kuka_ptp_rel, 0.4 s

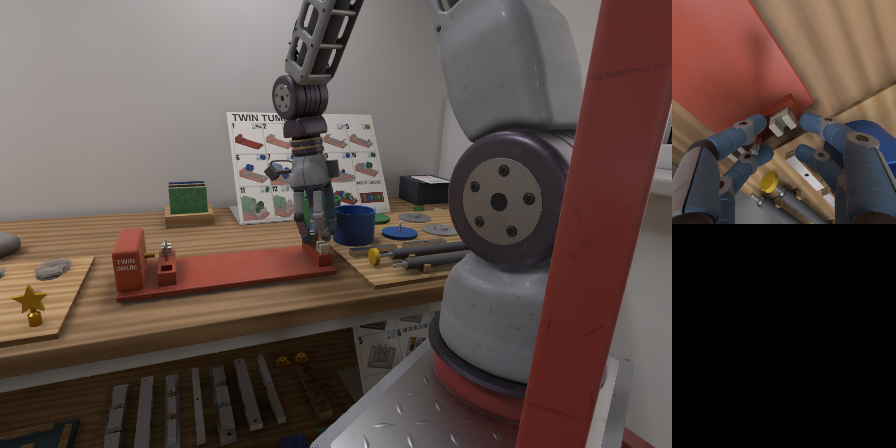R joints 16 23 122 -9 43 55, 690 -139 54, -15 -7 -99, 44 -90 -1, 33, tips 18 -25 147, 18 24 147, -18 19 145, -18 -19 145. Torso joints 382. Base. Camera 205 420 290, 60 -75 -28, -78 -63 3

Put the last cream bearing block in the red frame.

PTP_REL {A1 0.13, A2 -2.21, A3 -0.78, A4 0.43, A5 2.93, A6 -0.74}
GRIP(33.7)
SET_thumb({thumb_x 0.0, thumb_y 1.0, thumb_z 0.0})
SET_middle({middle_x 0.0, middle_y 2.8, middle_z 1.0})
SET_ring({ring_x 0.0, ring_y -2.6, ring_z 1.0})
